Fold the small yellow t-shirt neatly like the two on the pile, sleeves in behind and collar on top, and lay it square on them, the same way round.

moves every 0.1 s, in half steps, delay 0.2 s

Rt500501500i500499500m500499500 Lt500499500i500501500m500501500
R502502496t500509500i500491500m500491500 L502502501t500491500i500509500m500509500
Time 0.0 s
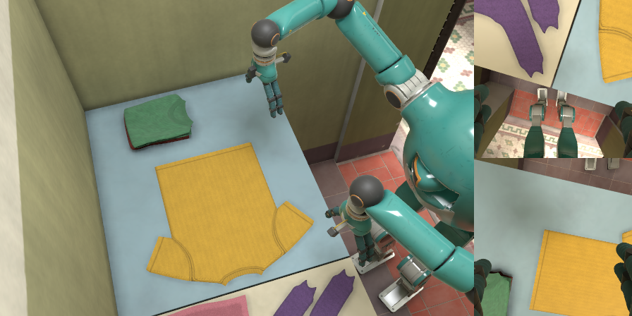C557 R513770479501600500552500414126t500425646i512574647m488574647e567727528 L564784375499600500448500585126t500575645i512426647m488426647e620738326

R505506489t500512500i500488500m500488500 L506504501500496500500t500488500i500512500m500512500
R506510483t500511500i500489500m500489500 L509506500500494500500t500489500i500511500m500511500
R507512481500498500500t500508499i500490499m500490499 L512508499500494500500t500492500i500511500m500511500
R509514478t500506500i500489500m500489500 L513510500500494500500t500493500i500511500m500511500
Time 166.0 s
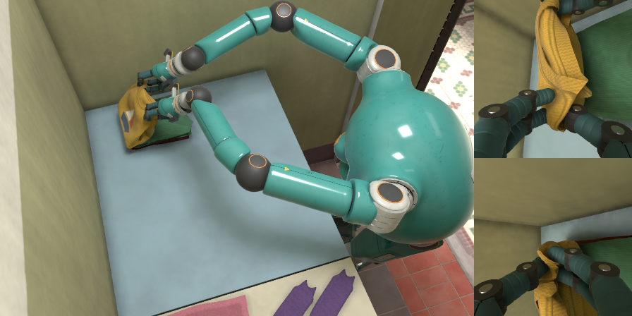C557 R419799516425565514566572521000t500488645i512503647m488508645e530745537 L429797484431567527572565523000t500510645i512494646m488491644e505753402

R514516507 L515518505
R514518507 L515518505
R513516506 L513516506
R511516505e507496508 L513516506
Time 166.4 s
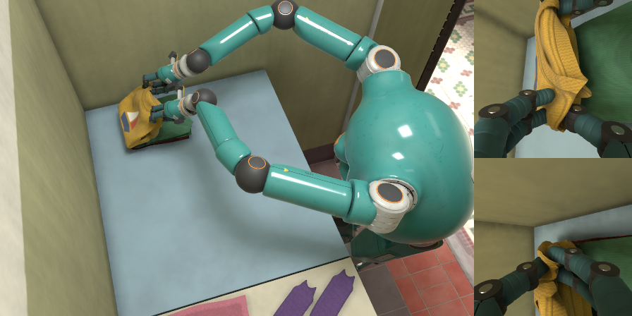C557 R422803518425565514566572521000t500488645i512503647m488508645e531746540 L432801485431567527572565524000t500510645i512494646m488491644e505754402

R509514504 L511514505
R509512504 L509512504
R509510504 L507510504
R507508504 L508510502
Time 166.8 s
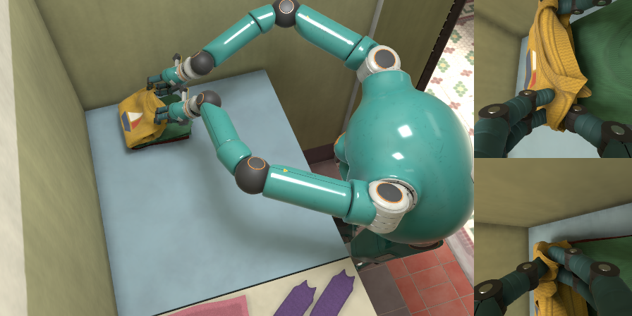C557 R424807519425565514566572521000t500488645i512503647m488508645e532746542 L434804487431567527572565524000t500510645i512494646m488491644e505755402

hold
R500502500
hold
hold
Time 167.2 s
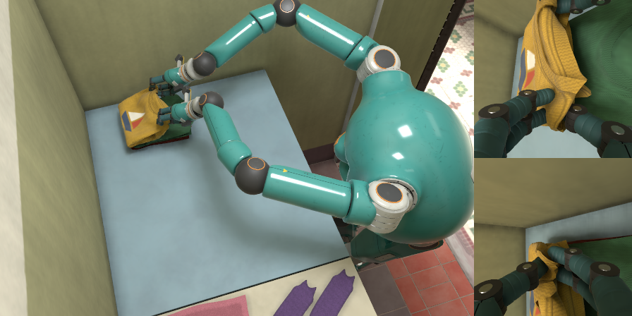C557 R426808519425565514566572521000t500488645i512503647m488508645e533746543 L436806487431567527572565524000t500510645i512494646m488491644e505756402

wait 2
R504500500 L504498502
R506498501 L506498501
R508496502 L508498502
R510498503501500498500 L510498503499500497500
R512498504 L512498504
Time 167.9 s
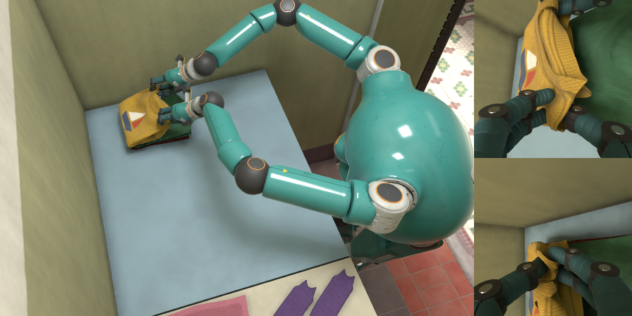C557 R427808519425565514566572521000t500488645i512503647m488508645e533746543 L437806487431567527572565524000t500510645i512494646m488491644e505755402

R513498504501500498500 L514498503
R513498504501500498500 L514498503501500498500
R513498504500500496500 L514498503502500496500e501490498
R513498504500500496500 L513498504502500496500
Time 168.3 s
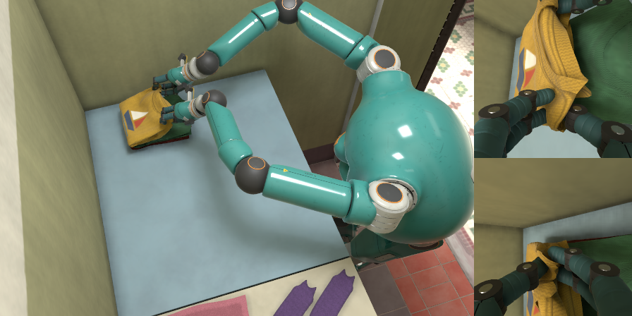C557 R429808520426566514567571522000t500488645i512503647m488508645e535745545 L439805488431568527573564523000t500510645i512494646m488491644e505755402

R512498504502500496500 L513500504500502496500
R512502504502500496500 L513502504
R510502503 L512502504502500496500
R510506503500500496500 L510506503
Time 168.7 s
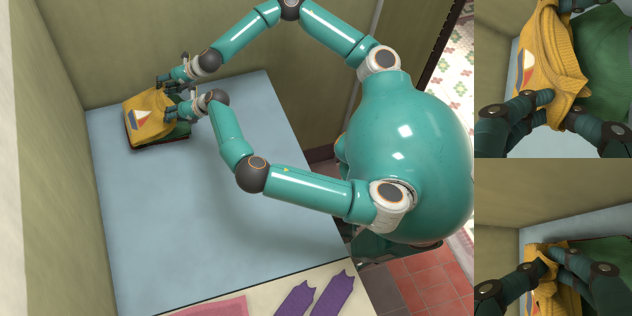C557 R432807521428568515569568522000t500488645i512503647m488508645e536743546 L442805489434569528575562524000t500510645i512494646m488491644e505753402

R510512503 L508512502500500496500
R509516504502500496500 L508516502
R507520504502500496500 L509520504501500498500
R505522503502502496500 L507522504501500498500
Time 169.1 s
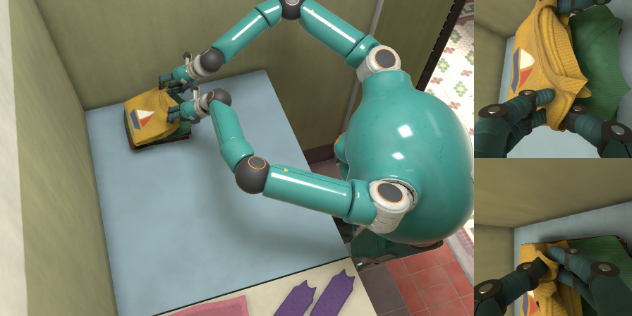C557 R434809521430570515571567523000t500488645i512503647m488508645e537744547 L444807489435571528576560524000t500510645i512494646m488491644e505754402

R505524503502502496500 L505522503
R504520502500500496500 L504520500501500498500
R504518502 L504518502502500496500
R502516501501500498500 L502516501
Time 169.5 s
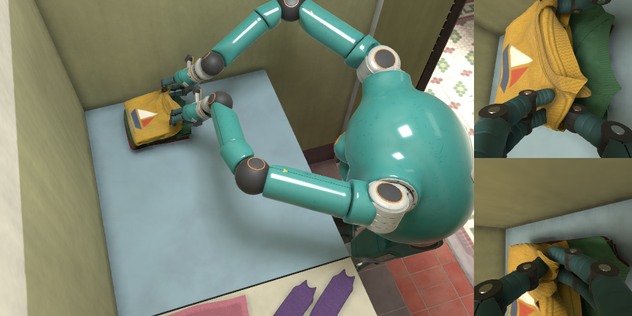C557 R436814522432571516573564523000t500488645i512503647m488508645e536746547 L446812490436571529577559525000t500510645i512494646m488491644e504757402

R502514501 L502512501
L500508500
R500502500
hold
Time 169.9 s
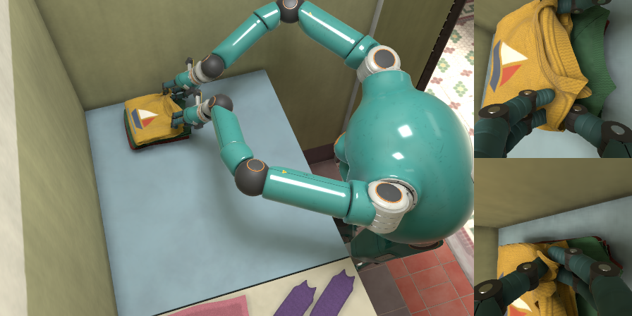C557 R436817522433572516574563524000t500488645i512503647m488508645e536747547 L446815490437572529578558525000t500510645i512494646m488491644e504758402

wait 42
R500504500 L502504501
R502506501 L502506501
R502510501 L502510501
R503512504 L504512502
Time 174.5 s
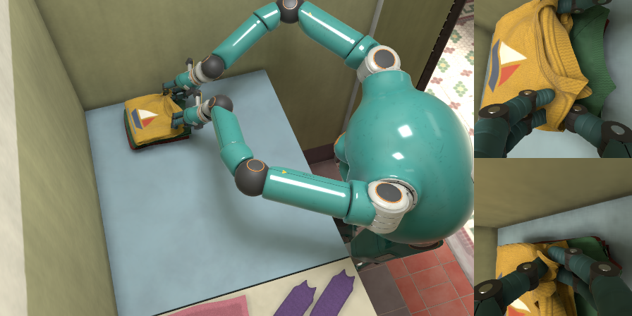C557 R436817522433572516574563524000t500488645i512503647m488508645e536747547 L446815490437572529578558525000t500510645i512494646m488491644e504759402

R503514504e497498496 L504514502
R503514504e497498496 L504514502
R502512501e500502500 L504514502
R501512503e499508502 L504514502
